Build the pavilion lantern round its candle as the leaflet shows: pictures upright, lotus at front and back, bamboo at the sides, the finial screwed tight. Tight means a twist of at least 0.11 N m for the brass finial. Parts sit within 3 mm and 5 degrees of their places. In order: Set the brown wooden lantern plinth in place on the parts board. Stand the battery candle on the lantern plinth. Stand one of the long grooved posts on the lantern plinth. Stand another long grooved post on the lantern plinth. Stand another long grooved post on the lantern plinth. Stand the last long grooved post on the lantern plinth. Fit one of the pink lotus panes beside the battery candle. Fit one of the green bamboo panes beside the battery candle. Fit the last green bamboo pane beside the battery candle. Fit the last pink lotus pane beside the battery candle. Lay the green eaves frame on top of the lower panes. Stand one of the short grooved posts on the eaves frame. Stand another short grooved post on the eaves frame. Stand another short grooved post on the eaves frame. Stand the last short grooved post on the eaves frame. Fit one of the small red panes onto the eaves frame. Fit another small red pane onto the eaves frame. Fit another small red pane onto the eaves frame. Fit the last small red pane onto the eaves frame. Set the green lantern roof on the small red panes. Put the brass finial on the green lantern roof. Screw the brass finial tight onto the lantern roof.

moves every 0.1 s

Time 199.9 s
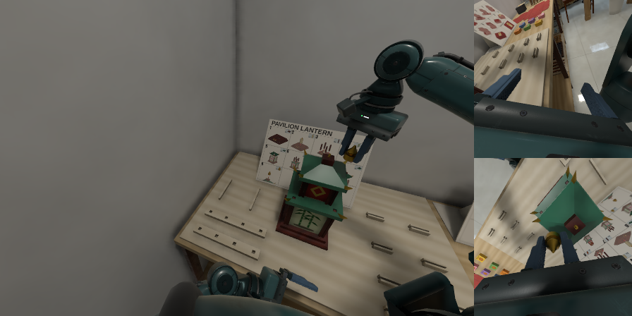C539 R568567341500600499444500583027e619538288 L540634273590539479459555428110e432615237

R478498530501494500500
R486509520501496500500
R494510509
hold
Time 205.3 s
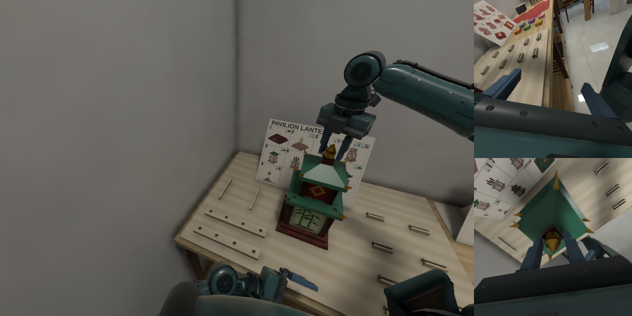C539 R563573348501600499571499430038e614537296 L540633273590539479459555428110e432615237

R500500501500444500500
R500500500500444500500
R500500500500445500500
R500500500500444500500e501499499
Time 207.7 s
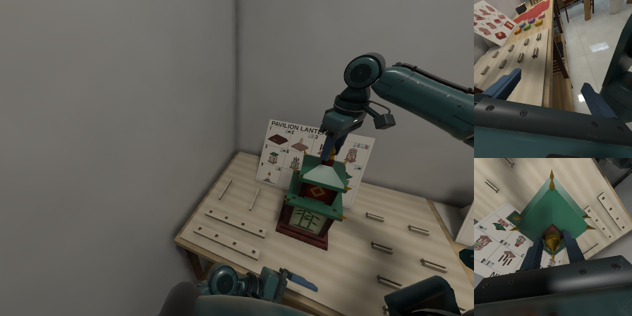C539 R562574348499600499417499444038e614539297 L540634273590539479459555428110e432615237

R500499500500501500482
hold
R500500500500500500500
hold
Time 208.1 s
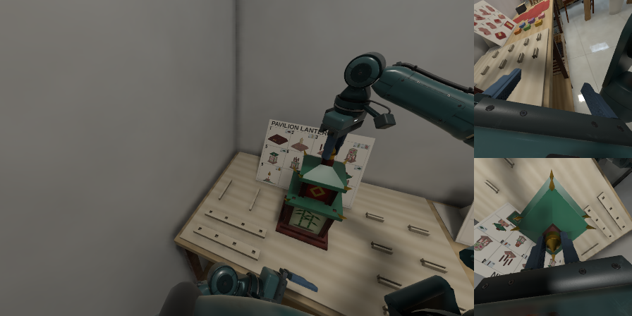C539 R562574348500600499417499444028e614539297 L540634273590539479459555428110e432615237

R500500500500512500500
R500500500500534500500
R500501500500550500490
R500501500500555500500
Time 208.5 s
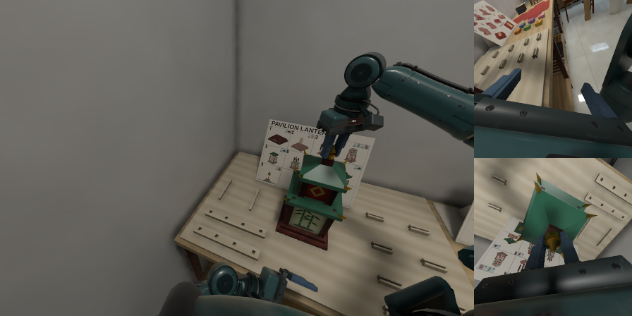C539 R562574348499600499401499483028e614540297 L540634273590539479459555428110e432615237

R500501500500556500500e500497498
R500501500500557500500
R500501500500557500500
R500501500500556500500
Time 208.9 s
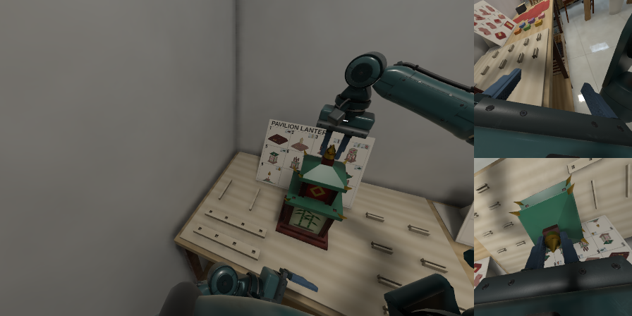C539 R562574348499600500421500561027e614539296 L540634273590539479459555428110e432615237

R500501500500555500500
R500501500500556500500
R500501500500556500500e500497499
R500501501500557500500
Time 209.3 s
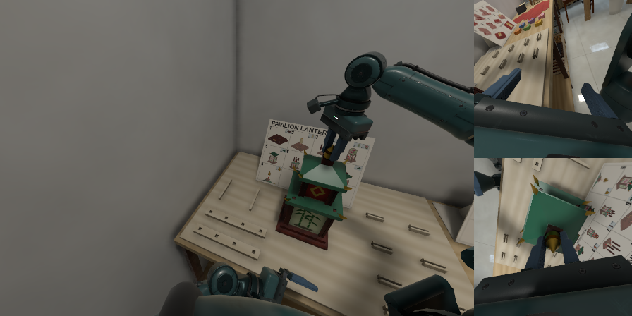C539 R562574348500600500491500600027e614539296 L540634273590539479459556428110e432615237

R500501500500556500500
R500501500500556500500
R500501500500556500500
R500501500500556500500
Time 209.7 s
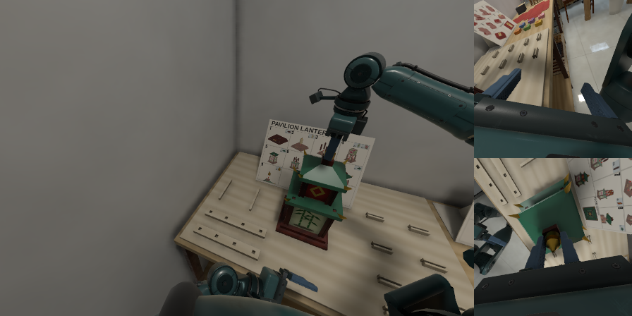C539 R562574348500600500566500575027e614539297 L540634273590539479459555428110e432615237

R500501500500556500500e500497499
R500501500500557500500
R500501500500557500500
R500501500500556500500
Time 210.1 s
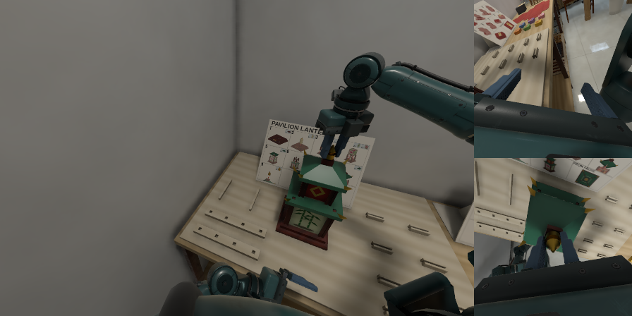C539 R562574348501600500600499502027e614538297 L540634273590539479459555428110e432615237

R500501500500556500500
R500501500500557500500
R500501500500556500500e500497499
R500501500500556500500
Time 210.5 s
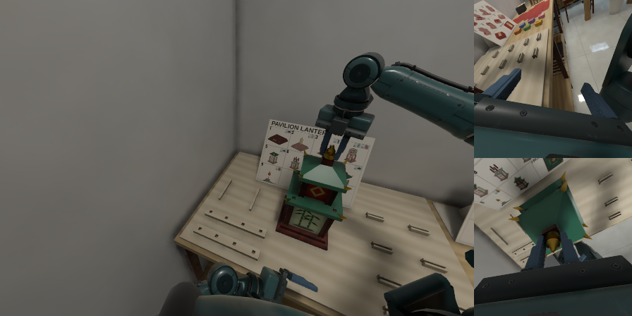C539 R562574348501600499569499428027e614538297 L540634273590539479459555428110e432615237

R500501500500556500500
R500501500500556500500
R500501500500556500500
R500501500500556500500
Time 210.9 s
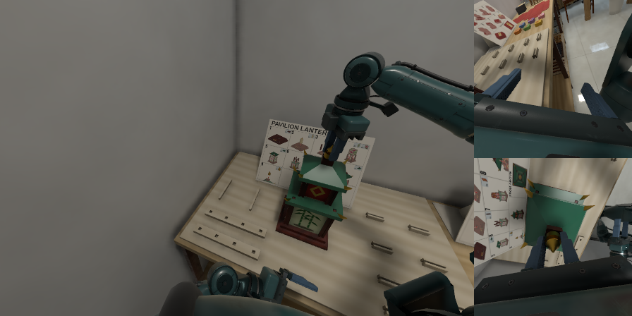C539 R562574348500600499494499400027e614538297 L540634273590539479459555428110e432615237

R500501500500544500500
R500501500500523500500
hold
hold
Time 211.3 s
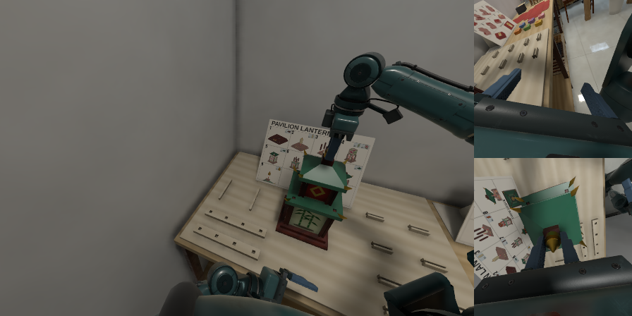C539 R562574348500600499456499410027e614538297 L540634273590539479459555428110e432615237

R500501500500500500511
hold
hold
hold
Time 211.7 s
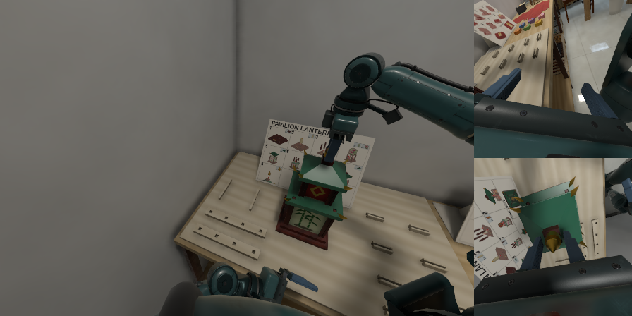C539 R562574348500600499455499411038e614538297 L540634273590539479459555428110e432615237

R500500500500496500500
R500500500500477500500e499495500
R500500500500456500500
R500499500500446500500
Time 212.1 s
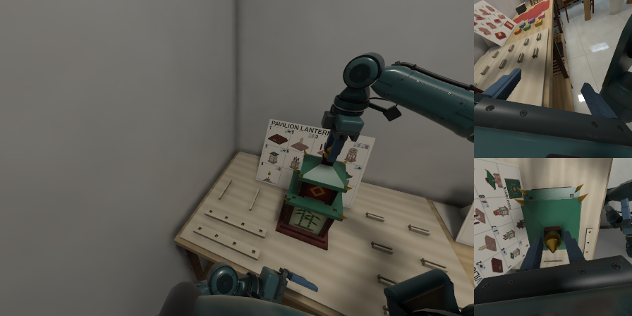C539 R562574348500600499487499401038e614537296 L540634273590539479459555428110e432615237

R500500500500445500500
R500500501500444500500
R500500500500443500500
R500500500500444500500
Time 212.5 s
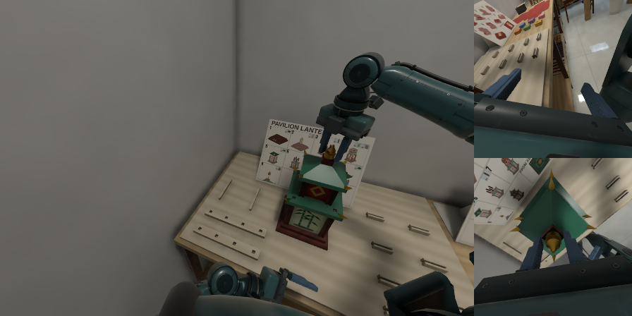C539 R562574348501600499563499423038e614538297 L540634273590539479459555428110e432615237

R500500500500444500500
R500500500500444500500e500497499
R500500500500444500500
R500499500500444500500
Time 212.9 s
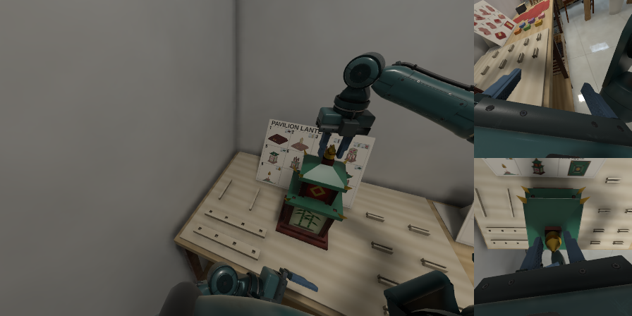C539 R562574348500600500600500494038e614538296 L540634273590539479459555428110e432615237

R500500500500444500500
R500500501500444500500
R500500500500444500500
R500500500500444500500
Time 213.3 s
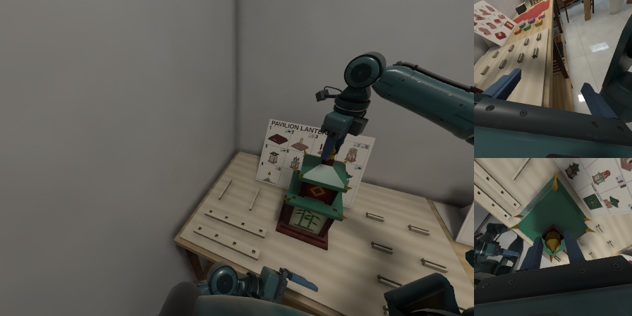C539 R562574348500600500572500569038e614539296 L540633273590539479459555428110e432615237

R500500500500444500500e500497499
R500500500500444500500
R500500500501444500500
R500500500501444500500
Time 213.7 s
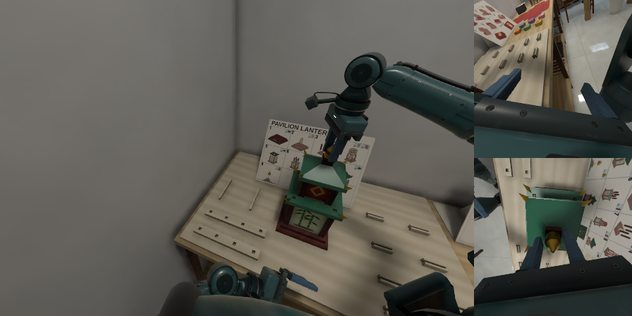C539 R562574348499600500499500600038e614538296 L540634273590539479459556428110e432615237

R500500500500444500500
R500500500500444500500
R500500500500444500500
R500500500500444500500e499497500
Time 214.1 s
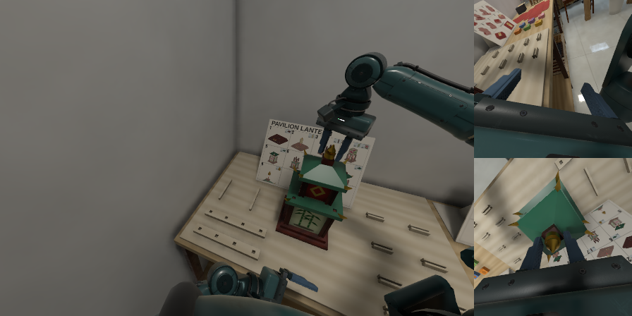C539 R562574348499600500426499567038e614539296 L540634273590539479459555428110e432615237

R500500500500444500500
R500500500501444500500
R500500500500444500500
R500500500500444500500
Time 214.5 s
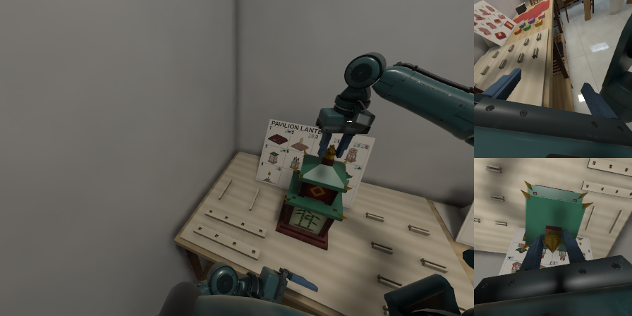C539 R562574348499600499400499492038e614539297 L540634273590539479459555428110e432615237

R500500500500447500500
R500500499500467500500
R500500500500488500500
R500500500
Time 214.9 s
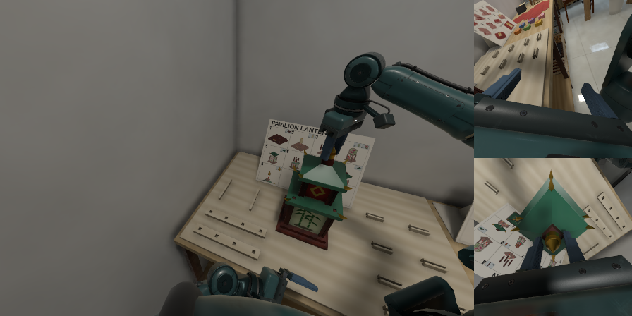C539 R562574348500600499417499444038e614539297 L540634273590539479459555428110e432615237

R500500500500500500482
hold
hold
hold
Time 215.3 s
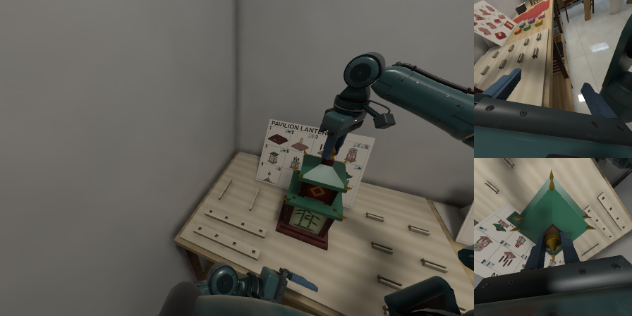C539 R562574348500600499417499444028e614539297 L540634273590539479459555428110e432615237

R500500500500504500500
R500500500500523500500
R500500500500543500490e501498498
R500500500500554500500
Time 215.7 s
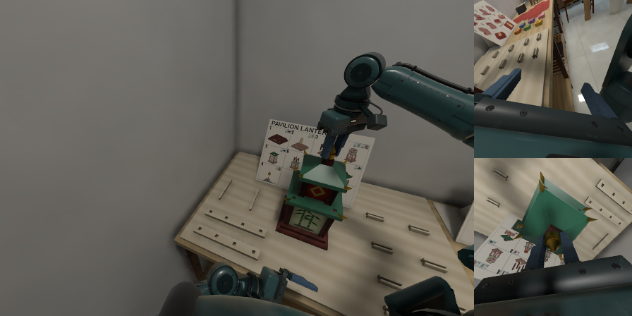C539 R562574348499600499404499474028e614539297 L540634273590539479459555428110e432615237

R500500500500556500500
R500500500500556500500
R500500500500556500500e500498499
R500500500500556500500
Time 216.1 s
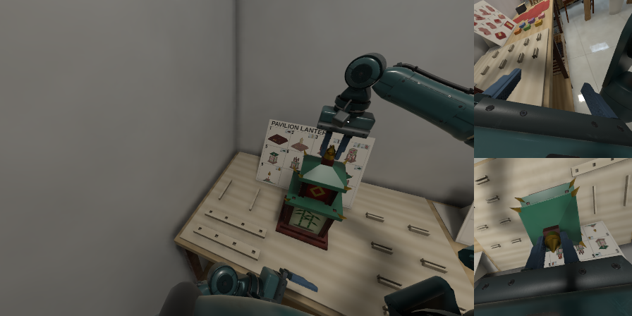C539 R562574348499600499415499552028e614539296 L540634273590539479459555428110e432615237

R500500500500556500500
R500500500500556500500
R500500500500556500500
R500500501500556500500e499497500
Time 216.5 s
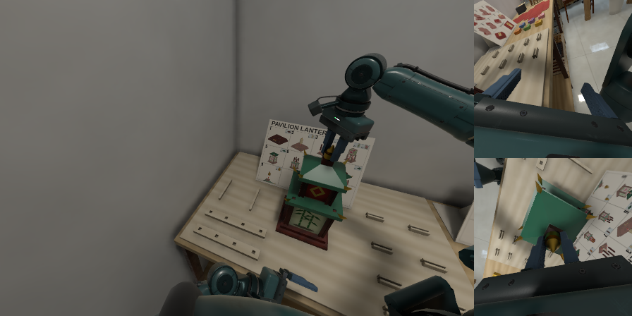C539 R562574348499600500481499598028e614539296 L540634273590539479459555428110e432615237

R500500501500556500500
R500500500500556500500
R500500500500556500500
R500500500500556500500
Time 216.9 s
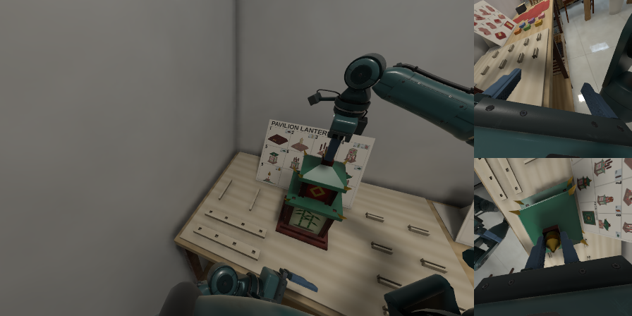C539 R562574348500600501558499581028e614539296 L540634273590539479459555428110e432615237

R500500500500556500500
R500501500500556500500e499497500
R500501500500556500500
R500501500500557500500
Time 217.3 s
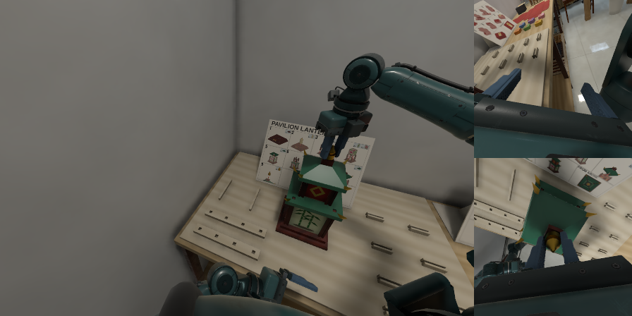C539 R562574348501600500599499512028e614538297 L540634273590539479459555428110e433616237

R500501500500556500500
R500501500500556500500
R500501500500556500500e500497499
R500501500500556500500
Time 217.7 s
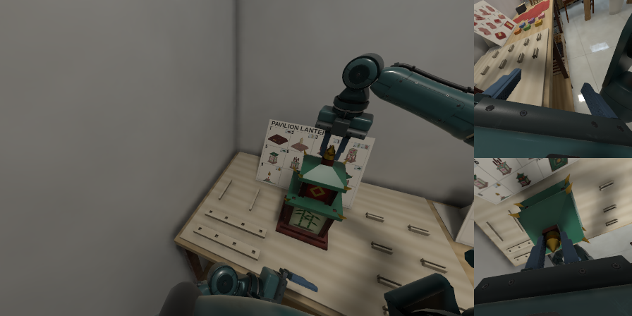C539 R562574348501600500577499436028e614538297 L540634273590539479459555428110e432615237

R500501500500556500500
R500501500500556500500
R500501500500556500500
R500501500500557500500
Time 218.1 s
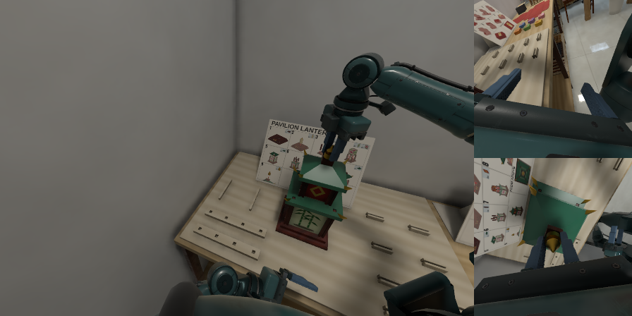C539 R563574348501600499505499400028e614538297 L540634273590539479459555428110e432615237

R500501500500552500500
R500501500500533500500
R500501500500513500500
hold
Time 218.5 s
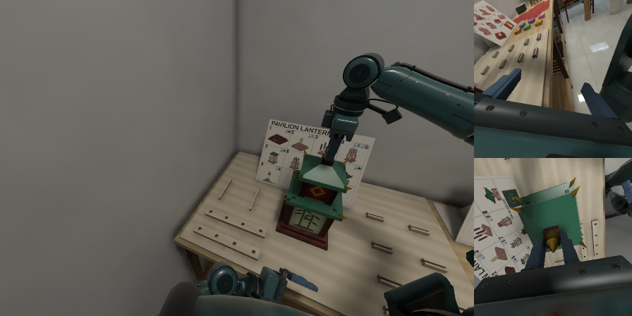C539 R562574348500600499456499410027e614538297 L540634273590539479459555428110e432615237

hold
R500501500500500500511
hold
hold
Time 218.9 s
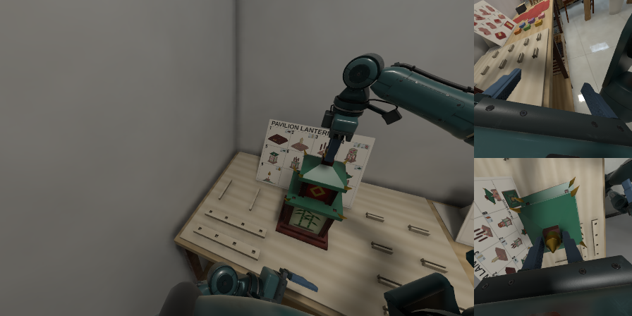C539 R562575348500600498456499410038e614538297 L540634273590539479459555428110e432615237

hold
R500499500500496500500e501496498
R500499500500477500500
R500499500500456500500
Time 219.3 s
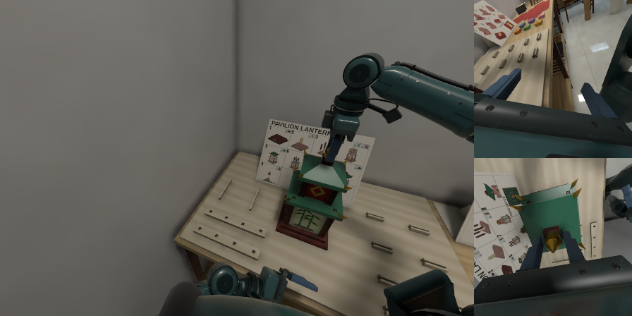C539 R563574348500600499468499405038e614537297 L540634273590539479459555428110e432615237

R500500500500446500500
R500500500500444500500
R500500500500444500500
R500500500500444500500
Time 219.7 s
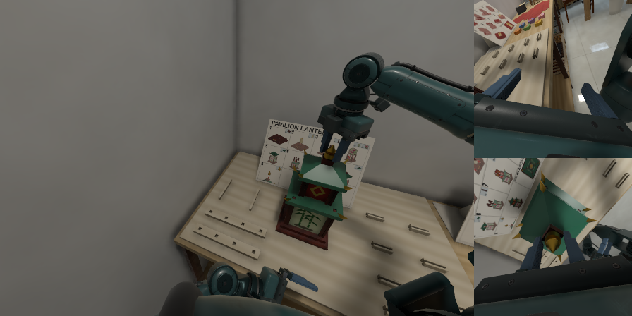C539 R562574348501600499546499411039e614538297 L540634273590539479459555428110e432615237

R500500500500444500500e501497498
R500501500500444500500
R500500501500444500500
R500500501500444500500
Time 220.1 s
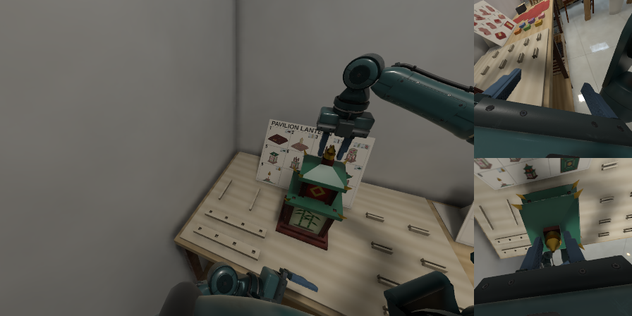C539 R563574348501600500596499474039e614538296 L540634273590539479459556428110e432615237

R500500500500444500500
R500500500500444500500
R500500500500444500500
R500500500500444500500e500498499
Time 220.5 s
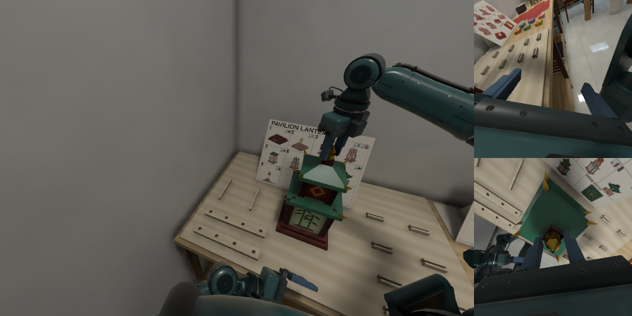C539 R562574348500600501585500553039e614539296 L540634273590539479459555428110e432615237

R500500500500444499500
R500499500500444500500
R499500500500443500500
R500500500500444500500
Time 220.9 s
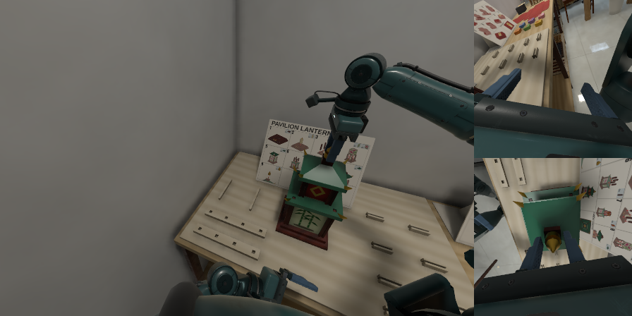C539 R562574348499600500518500598039e614539296 L540634273590539479459555428110e432615237

R500500500500445500500
R500500500500444500500e500498499
R500500500500444500500
R500500500501444500500
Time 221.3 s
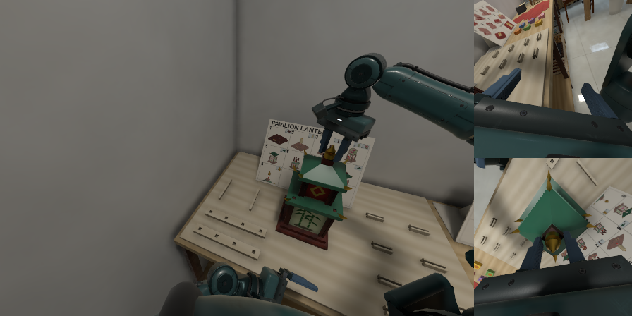C539 R562574348499600500441500581039e614538296 L540634273590539479459555428110e432615237

R500500500500444500500
R500500500500444500500
R500500500500444500500
R500500500501444500500e499498500
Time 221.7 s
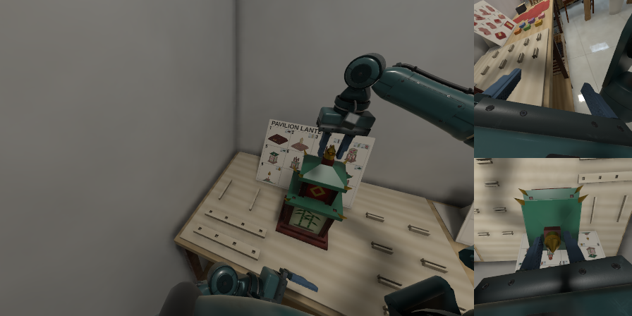C539 R562574348499600499401499512039e614539297 L540634273590539479459555428110e432615237

R500500500501444500500
R500500499500447500500
R500500499500466500500
R500500500
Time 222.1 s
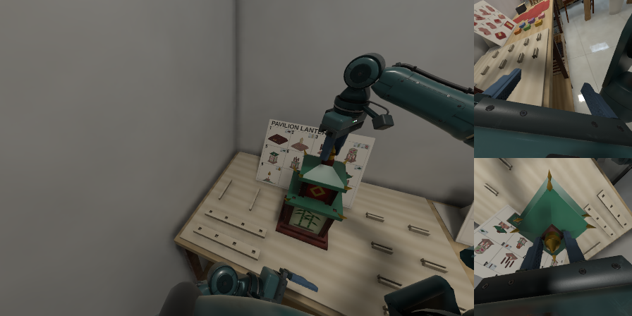C539 R562574348499600499416499445038e614539297 L540634273590539479459555428110e432615237

hold
R500500500500500500482
hold
hold
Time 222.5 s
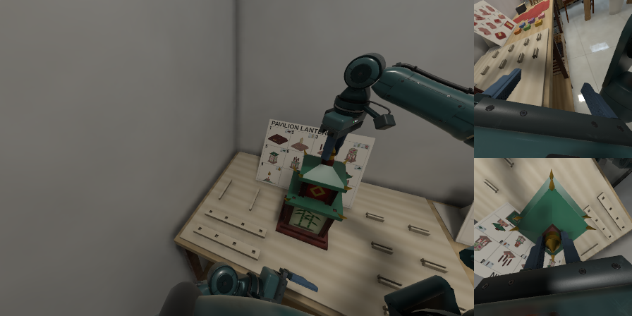C539 R562574348499600499417499444028e614539297 L540634273590539479459555428110e432615237

R500500500
R500500500500504500500
R500500500500523500500
R500500500500544500490
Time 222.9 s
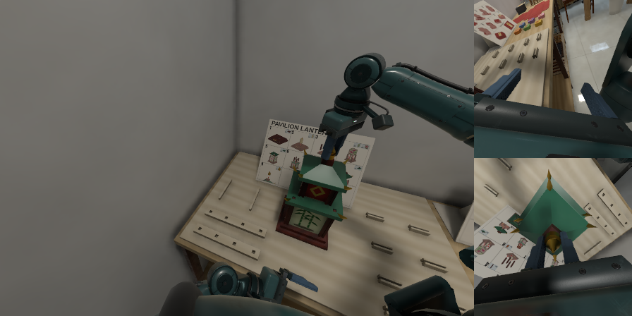C539 R562574348499600499410499456028e614539297 L540634273590539479459555428110e432615237

R500500500500554500500e500498499
R500500500500555500500
R500500500500556500500
R500500500500556500500
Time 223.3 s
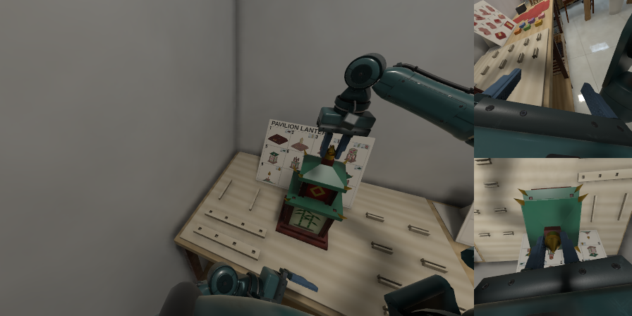C539 R562574348499600500406499534028e614539296 L540634273590539479459555428110e432615237

R500500500500556500500
R500500500500556500500e500497499
R500500500500556500500
R500500500500556501500
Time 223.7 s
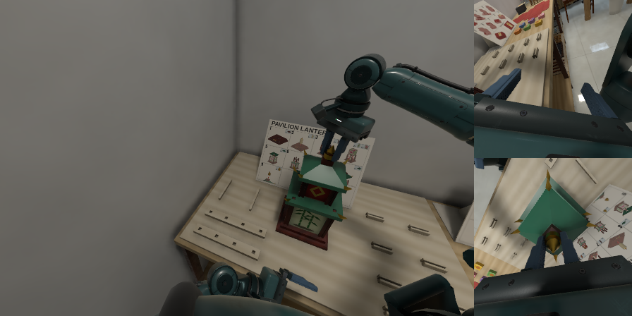C539 R562575348500600500460499592028e614539296 L539634273590539479459556428110e432615237

R500500500500556501500
R499500500500557500500
R499500500500556500500
R500500500500556500500e500497499
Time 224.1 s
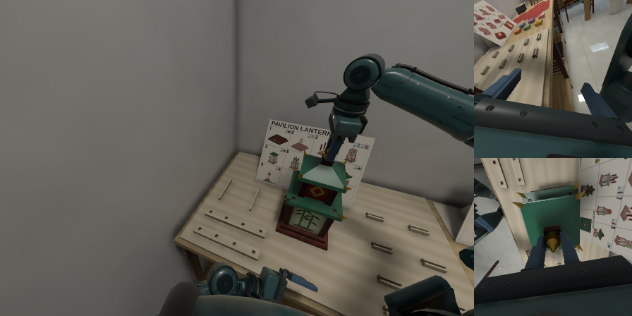C539 R562575348500600501541499591028e614539296 L540634273590539479459555428110e432615237

R501500500500556500500
R500500500500556500500
R500500500500556500500
R500500500500557500500
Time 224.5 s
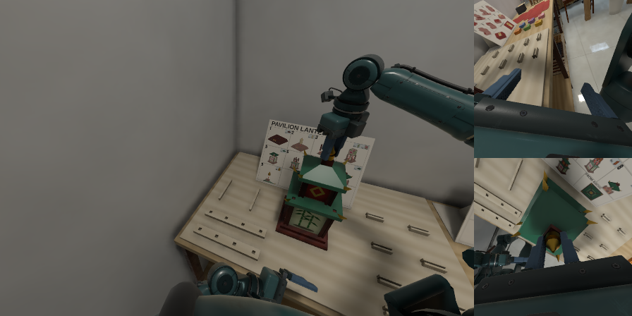C539 R562575348501600500595499533028e614539297 L540634273590539479459555428110e432615237

R500500500500556500500
R500500500500556500500e500497499
R500500500500557500500
R500500500500556500500
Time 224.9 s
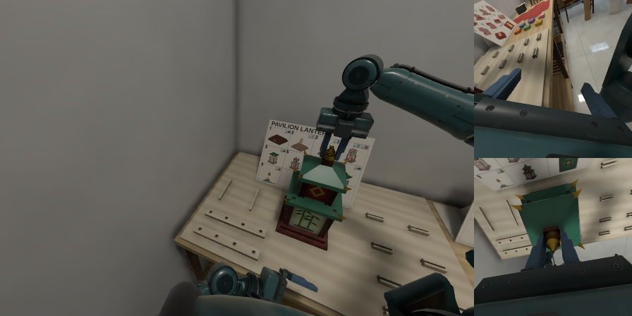C539 R562575348501600499588499452028e614538297 L540634273590539479459555428110e433615237

R500500500500556500500
R500501500500556500500
R500501500500556500500
R500501500500556500500e500496498
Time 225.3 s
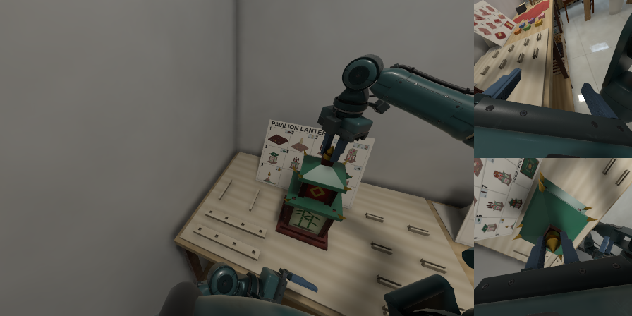C539 R562575348500600499525499403028e614539297 L540634273590539479459555428110e433616237

R500501500500556500500
R500501500500552500500
R500501500500533500500
hold
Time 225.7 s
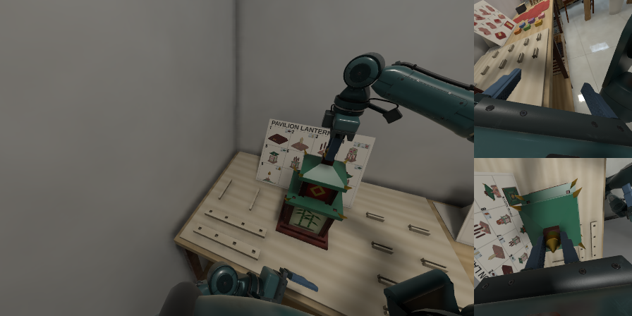C539 R562574348500600499458499409028e614537296 L540633273590539479459555428110e432615237

R500501500500502500500
hold
R500501500500500500511
hold
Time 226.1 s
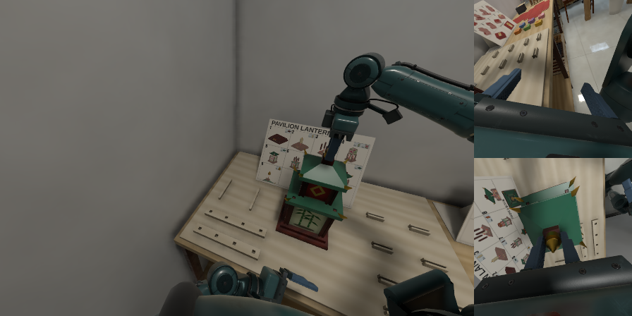C539 R562574348500600499456499410034e614537296 L540633273590539479459555428110e432615237

hold
hold
R500499500500496500500
R500499500500478500500
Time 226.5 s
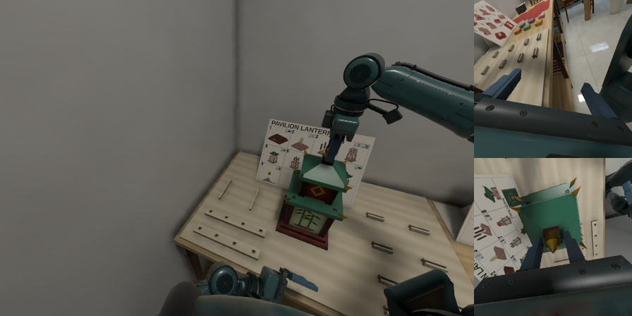C539 R563574348500600499461499408039e614537296 L540633273590539479459555428110e432615237

R500500500500459500500
R500500500500449500500
R500500500500446500500
R500500500500446500500
